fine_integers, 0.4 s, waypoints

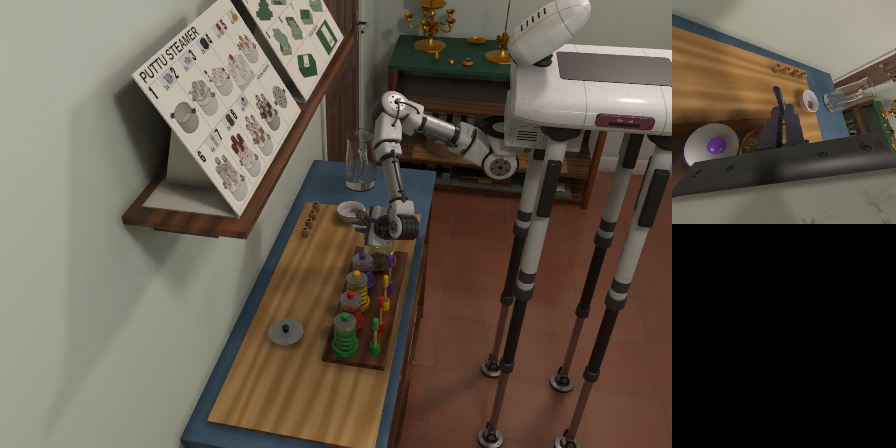R 621 217 980, 64 -58 -51, -3 -68 74, 7. Base. Camera 353 1681 2113, 18 -78 -60, -98 -21 -2
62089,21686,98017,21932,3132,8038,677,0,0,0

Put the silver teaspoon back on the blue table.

61746,20367,100814,22080,2403,8044,0,9,16,1
